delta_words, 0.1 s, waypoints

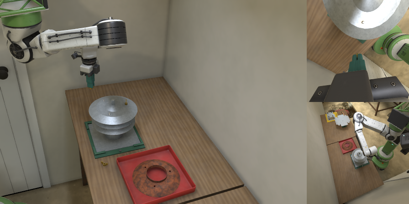R -257 812 1257, 0 100 0, -33 0 -95, 2. Base. Camera 1044, 4 58 81, 100 -6 0

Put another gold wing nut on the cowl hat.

R right 40 up 10 near 30 tipaway 0 close 2 B499500500
